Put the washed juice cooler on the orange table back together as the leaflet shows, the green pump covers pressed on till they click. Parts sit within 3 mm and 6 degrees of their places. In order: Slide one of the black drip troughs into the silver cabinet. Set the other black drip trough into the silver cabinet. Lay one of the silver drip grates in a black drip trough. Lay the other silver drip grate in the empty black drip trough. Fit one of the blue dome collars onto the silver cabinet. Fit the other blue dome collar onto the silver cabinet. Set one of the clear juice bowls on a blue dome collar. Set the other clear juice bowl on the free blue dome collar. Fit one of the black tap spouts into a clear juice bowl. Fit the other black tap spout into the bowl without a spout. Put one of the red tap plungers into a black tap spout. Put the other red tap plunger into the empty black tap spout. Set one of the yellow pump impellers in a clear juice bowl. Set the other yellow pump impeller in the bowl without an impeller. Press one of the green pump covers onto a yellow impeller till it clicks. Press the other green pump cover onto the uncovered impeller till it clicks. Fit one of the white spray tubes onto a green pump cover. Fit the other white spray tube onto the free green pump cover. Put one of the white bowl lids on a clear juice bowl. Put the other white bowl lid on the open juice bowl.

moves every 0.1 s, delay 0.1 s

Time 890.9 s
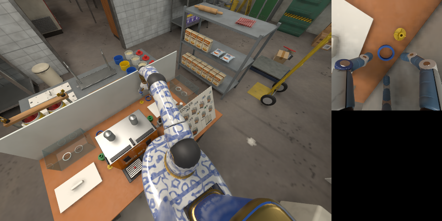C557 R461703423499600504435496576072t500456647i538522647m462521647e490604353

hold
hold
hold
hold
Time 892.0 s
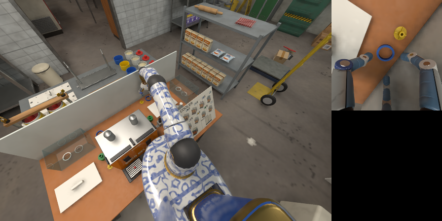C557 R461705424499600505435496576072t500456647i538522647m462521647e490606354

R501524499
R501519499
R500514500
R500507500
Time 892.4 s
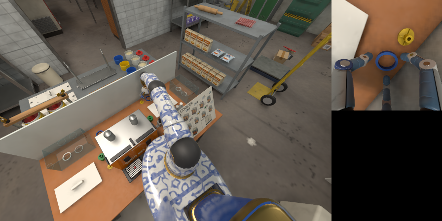C557 R461716423499600503435497576072t500456647i538522647m462521647e490616354

R500502500
hold
hold
Rt500506500i495497500m505498500
hold
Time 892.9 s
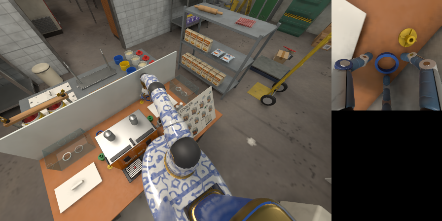C557 R461717423499600504435497576072t500456647i538522647m462521647e489618354

Rt500506500m505498500
Rt500506500i495497500m505497500
Rt500506500i495497500m505497500
Rt500506500i495497500m505497500
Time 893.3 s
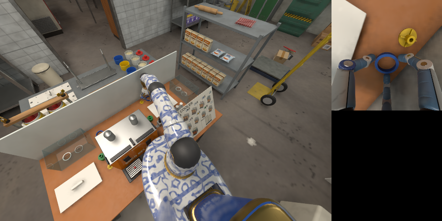C557 R461717423499600504435497576057t500464647i532518647m468519647e489618354

Rt500502499i499499499m501499499
Rt500507497i491495497m509495497
Rt500514496i483490494m516490494
Rt500518494i478487491m522487491
R500494500
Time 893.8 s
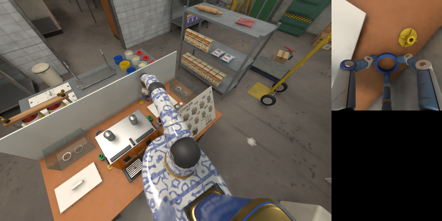C557 R461717423499600504435497576052t500467646i529517646m470517646e489618354

R500484500
R500474497m516491494
R499464493i480487491
R498458486500501500500
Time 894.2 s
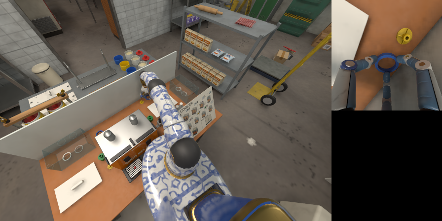C557 R461711422499600504436496576048t500468646i528517646m474515646e490610354

R498453478500502500500
R498451473499502500500
R497451471499502500500i481485492m517491493
R496453469499502500500
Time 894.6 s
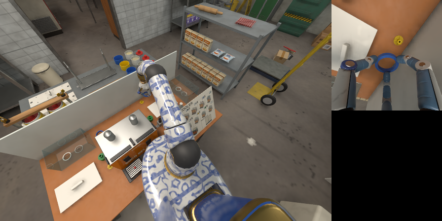C557 R460691414499600505437495578048t500468646i528518646m474515646e490585349

R497454467499502500500
R497455465499502499500
R496457463498502499500
R496460460498502499500
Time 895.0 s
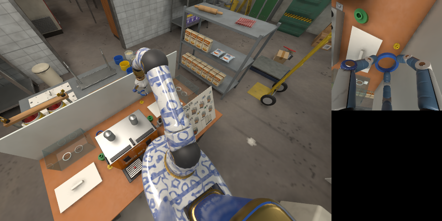C557 R459671400499600506440495580048t500468646i529517646m474516646e491563336

R496463458499502500500
R496465455499503500500
R496468453
R495472451499502499500
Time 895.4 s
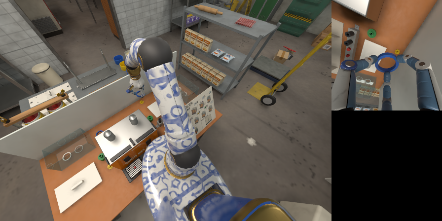C557 R457654381499600506443495582048t500468646i529517646m474516646e494547320

R495475449499503499500
R495479447498503500500
R495484446498502500500
R495488446499502499500
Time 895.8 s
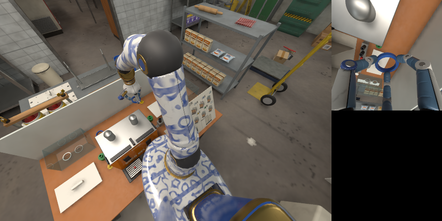C557 R455643359499600506447495584048t500468646i529517646m474516646e499537303

R496491448499502499500i480485491m515490493
R496495456499502500500
R497498467
R498499480
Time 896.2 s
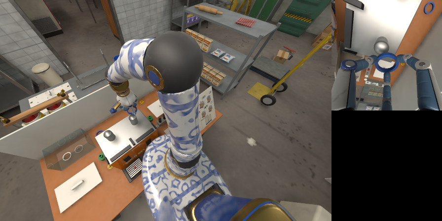C557 R453640338499600506449495586048t500468646i529516646m474516646e505532289

hold
hold
hold
R500505499502501499500
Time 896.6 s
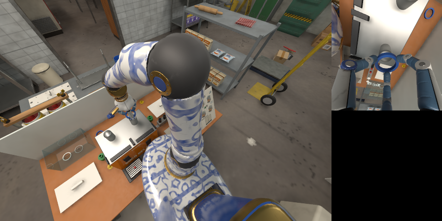C557 R453639332499600505449495586048t500468646i529516646m474516646e506531287

R500510498504501498500
R501511497505500498500
R501511497505500499500
R501510498504500499500
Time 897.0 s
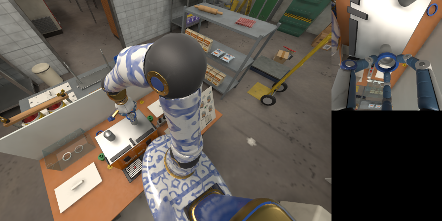C557 R453643332502599510450492586048t500468646i529516646m474516646e505531287

R500510500
R500510500
R500511500
R500515500
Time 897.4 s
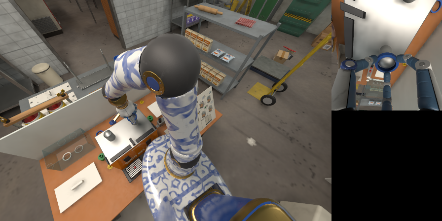C557 R453647331503599513450490586048t500468646i529516646m474516646e503532288

R500520500i479485490m514489493
R500522500
R500521500500500501500
R500515500
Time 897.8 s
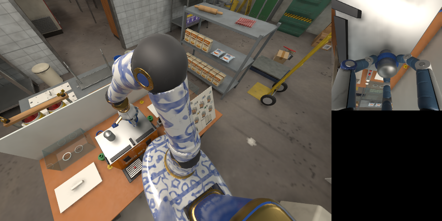C557 R453656331503599513450490586048t500468646i529516646m474515646e498534292

R500510500
R501507499
R501506500
R500504500
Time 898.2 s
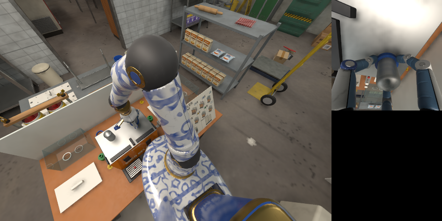C557 R453661331502599513450489586048t500468646i529517646m474515646e495535295

Rt501516494i480484490m514490494
hold
hold
Rt500508498i489492496m507495497
Rt500500501i500500501m501500500
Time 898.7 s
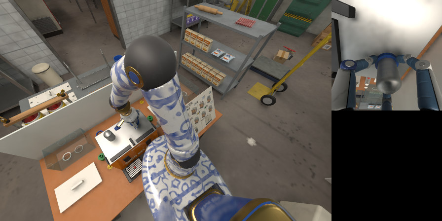C557 R453662331502599513450489586048t500468646i529517646m474515646e494536295

Rt500499500i501500500m499501500
Rt500498500i501500500m498501500
Rt500497500i501500499m497501500
Rt500496500i502500499m497501500
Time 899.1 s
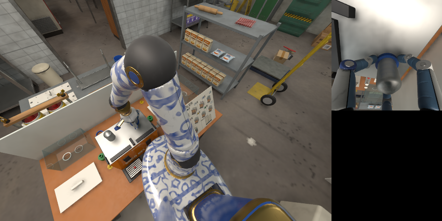C557 R453662331502599513450490586051t500467646i530518647m473517646e494536295

Rt500490501i506503500m491505501
Rt500489501m490505500
Rt500488501m493504500
Rt500489501m498501500
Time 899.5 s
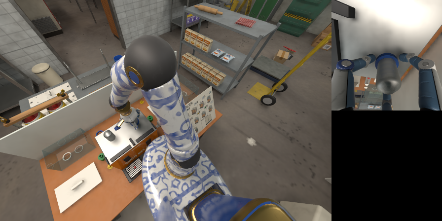C557 R453662331502599513450490586065t500461646i535521646m464521646e494536295

hold
Rt500492501
Rt500493502
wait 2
R501492499t500492501i502501500m499501500
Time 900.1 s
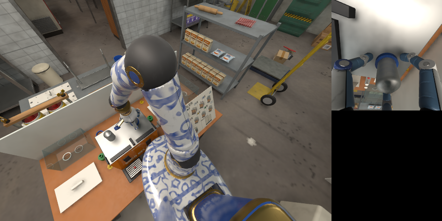C557 R453662331502599513450490586069t500456646i536521647m463521646e494536295

R501480500
R500467501500496500500t500501500
R500459503499491499500t500506499
R500456513499485498500
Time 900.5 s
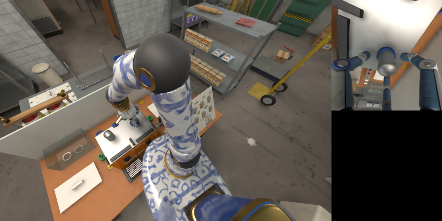C557 R453651332502599513446490584075t500451647i538522646m463522646e500533291

R500459524498481497500
R501475537497480497500
R501494548498480497500t500501500
R502512551498481497500
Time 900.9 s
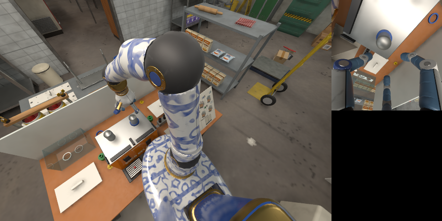C557 R453637344502599510425495566072t500455646i538522646m463522646e504532290

R502523548498482498500
R502528542499483499500
R502530535500485499500
R501524525500489500500
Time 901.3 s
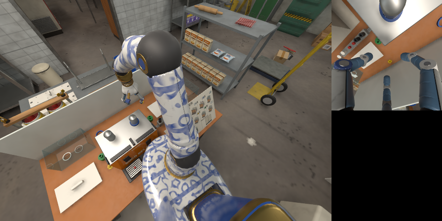C557 R454647363502600507410499543071t500456646i538522646m463522646e498538306

R500517516500493500500
R501509508
R501503502501499500500
hold
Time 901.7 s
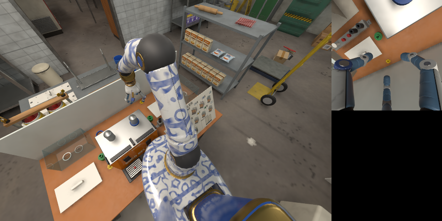C557 R455654369502600506406500535071t500456646i538522646m463522646e495543315

hold
hold
B500503501
B499509503
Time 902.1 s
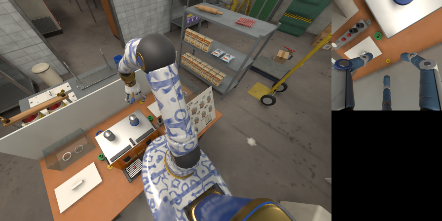C557 R455654369502600507406500535071t500456646i538522646m463522646e495543314

B497515505
B496520506
B495525508
B494530510
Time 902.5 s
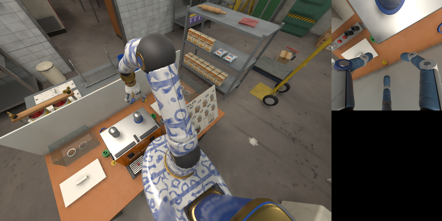C557 R455654369502600507406500535071t500456646i538522646m463522646e496543315

B493535512
B493538513
B492541514
B491544515
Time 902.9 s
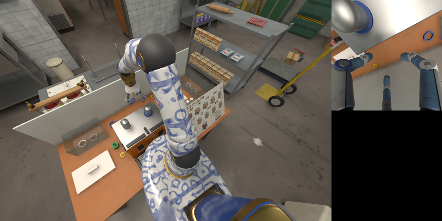C557 R455654369502600507406500535071t500456646i538522646m463522646e497543316

B491547515
B491548516
B491547516
B491547516
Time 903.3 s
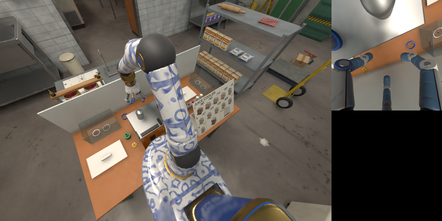C557 R455654369502600507406500535071t500456646i538522646m463522646e498543316

B491546515
B491543514
B492540514
B493538513
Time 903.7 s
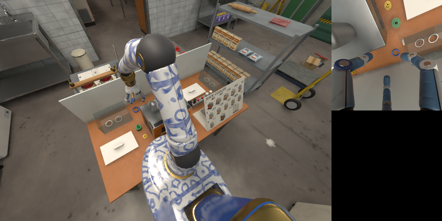C557 R455654369502600507406500535071t500456646i538522646m463522646e497543316

B494534511
B494529509
B495524508
B497518506
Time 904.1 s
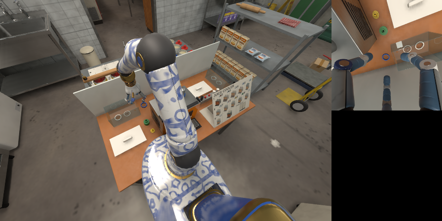C557 R455654369502600507406500535071t500456646i538522646m463522646e496543315

B498513504
R500500501 B499507503
hold
hold
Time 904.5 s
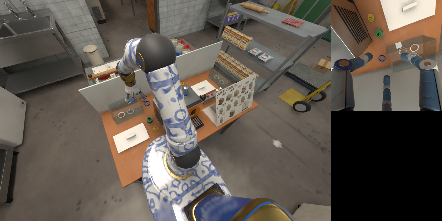C557 R455654370502600507406500535071t500456646i538522646m463522646e495543315

hold
hold
R502500513500497500500
R503502528499493500500
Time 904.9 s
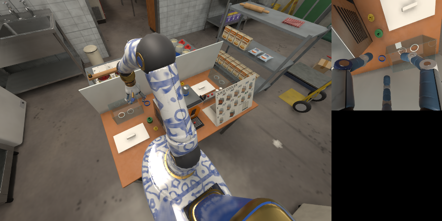C557 R455654370502600507406500534071t500456646i538522646m463522646e495543315

R505508541498489499500
R505514549499486499500
R505523549499485500500
R506532546499483500500
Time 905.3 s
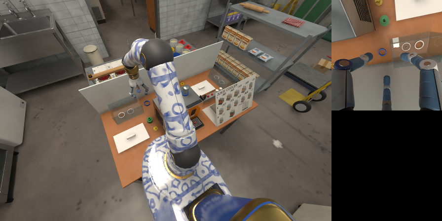C557 R457658389502600504401502517071t500456646i538522646m463522646e495552326

R505540539499482500500
R504546531499483500500
R503551523499484500500
R502554517500484501500
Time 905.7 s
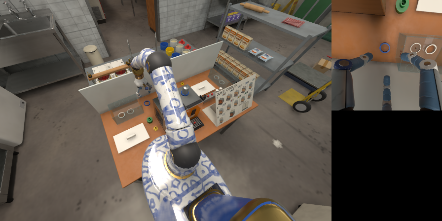C557 R459677404502600501400502491071t500456646i538522646m463522646e495570343

R502554511500486501500
R501550506500488500500
R499539503500490500500
R499526500500493501500
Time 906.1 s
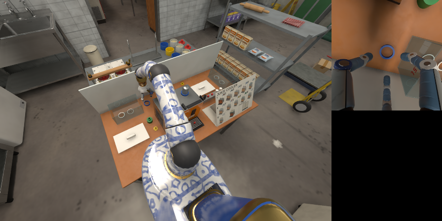C557 R459699408502600499404501471071t500456646i538522646m463522646e494589351

R500513500
R500504500
hold
hold
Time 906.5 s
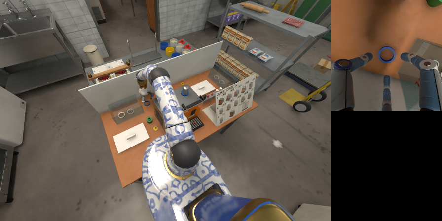C557 R459704409501600499406500466071t500456646i538522646m463522646e494594353

R499510500
R498520499501500499500
R499524499
R500523499
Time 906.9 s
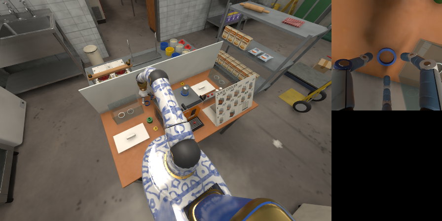C557 R459710408502600500406502466071t500456646i538522646m463522646e493598353

R500519501
R500514500
R500507500
R501502500
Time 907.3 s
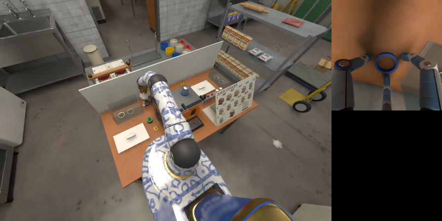C557 R459718408502600500406502466071t500456646i538522646m463522646e491604354

hold
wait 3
Rt500505500i496497500m504497500
hold
Rt500505500m504497500
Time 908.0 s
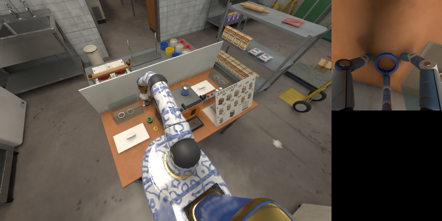C557 R459718408502600500406502466067t500458646i537521646m464521646e491605354

Rt500505500i496497500m504498500
Rt500505500i496498500m504498500
Rt500505500i496498500m504498500
Rt500505500i496498500m504498500
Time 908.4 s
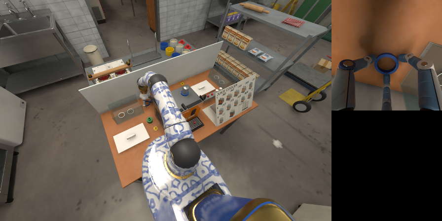C557 R459718408502600500406502466056t500465646i532519647m469518646e491605354

Rt500505500i496498500m504498500
Rt500502499i497498499m503498499
Rt500508497i489493496m511493496
Rt500514495i481489493m519489493
Rt500517494i479488492m521488491
R500493500m520488492
R500482500
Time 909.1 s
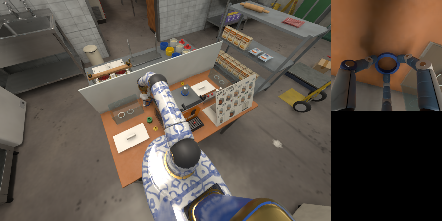C557 R459718408502600500406502466050t500468646i530517646m471517646e491605354

R501470498
R504461496500501500500
R508453493499502500500
R511447490499502500500
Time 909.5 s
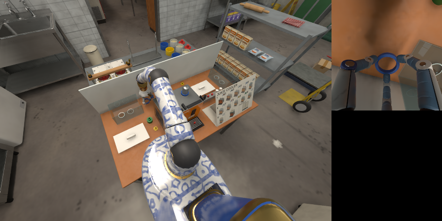C557 R460706408502600501406502467050t500468646i529517646m471517646e493594352

R513444489499502500500
R515444488499502500500
R516444487499503500500
R517444486499503500500
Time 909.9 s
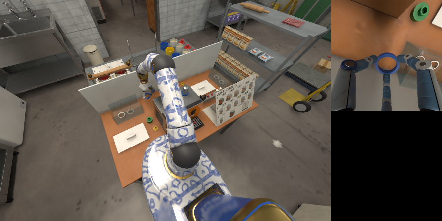C557 R465682403501600500404501470050t500468646i529517646m471517646e500573346

R518445485499503500500
R519446484499503500500
R522447482499502499500
R524449480499502499500
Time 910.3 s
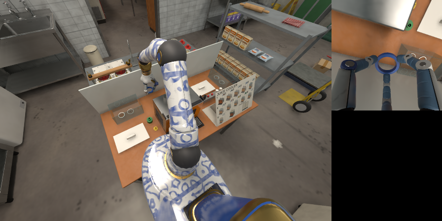C557 R473658397501600501403501475050t500468646i529517646m471517646e507555334

R529456477498503500500
R535464473498503500500
R540477469499503500500
R542492466499503499500
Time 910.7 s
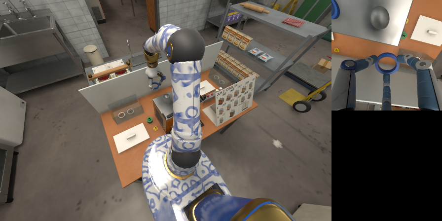C557 R486639386501600500402501479050t500468646i529517646m471517646e514542318

R537503470499502499500
R527509479499502500500
R516508488
R506504495
